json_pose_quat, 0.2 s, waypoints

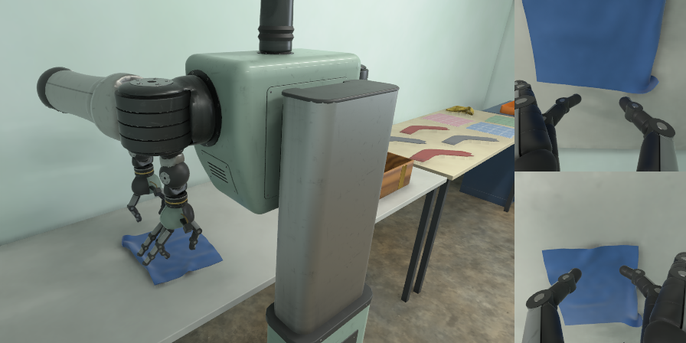R 313 109 82, -1 2 -100, 7 100 2, 57, tips 0 -38 145, 23 103 129, 0 37 147, -23 103 129. L 553 96 78, -1 -1 -100, 5 100 -1, 57, tips 0 38 145, 23 -100 131, 0 -37 147, -23 -103 129. Base. Camera -447 450 684, 71 -58 -41, -63 -78 2
{"right": {"position": [0.313, 0.109, 0.082], "rotation": [0.005, -0.034, -0.999, -0.012], "gripper": 0.057, "thumb": [0.000, -0.038, 0.145], "index": [0.023, 0.103, 0.129], "middle": [0.000, 0.037, 0.147], "ring": [-0.023, 0.103, 0.129]}, "left": {"position": [0.553, 0.096, 0.078], "rotation": [0.003, -0.023, -1.000, 0.003], "gripper": 0.057, "thumb": [0.000, 0.038, 0.145], "index": [0.023, -0.100, 0.131], "middle": [0.000, -0.037, 0.147], "ring": [-0.023, -0.103, 0.129]}, "base": [0.000, 0.000, 0.000]}

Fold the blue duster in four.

{"right": {"position": [0.313, 0.116, 0.057], "rotation": [0.003, -0.051, -0.999, -0.015], "gripper": 0.058, "ring": [-0.023, 0.102, 0.130]}, "left": {"position": [0.552, 0.093, 0.054], "rotation": [0.005, -0.053, -0.999, 0.005], "gripper": 0.058, "thumb": [0.000, 0.039, 0.145], "index": [0.023, -0.104, 0.128], "ring": [-0.023, -0.102, 0.129]}}
